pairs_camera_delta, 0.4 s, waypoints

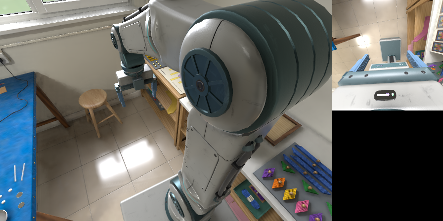R -101 -46 570, 0 66 75, 90 -32 28, 110. Base. Camera 798, 0 -66 -75

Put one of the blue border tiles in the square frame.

position x=+0 y=+0 z=+0 | base forward=+21 left=-2 turn_left=-12.8
